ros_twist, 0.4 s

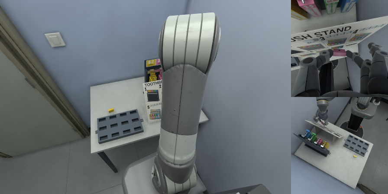R 464 -337 246, 6 -17 -98, -35 -93 14, 36, tips 0 -31 176, 30 95 177, 0 28 178, -30 99 175. Base. Head -23 49. Camera 11 126 819, 60 -26 -75, -39 -92 0

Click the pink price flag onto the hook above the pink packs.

twist: {linear: {x: 0.167, y: 0.051, z: 0.155}, angular: {x: -0.01, y: -0.04, z: 0.57}}
gripper: {position: 0.021}
thumb: {thumb_x: 0.000, thumb_y: 0.000, thumb_z: 0.000}
index: {index_x: 0.000, index_y: 0.000, index_z: 0.000}
middle: {middle_x: 0.000, middle_y: 0.000, middle_z: 0.000}
ring: {ring_x: 0.000, ring_y: 0.000, ring_z: 0.000}
cmd_vel: {linear: {x: 0.000, y: 0.000}, angular: {z: 0.000}}
head: {pan: 0.00, tilt: 0.00}
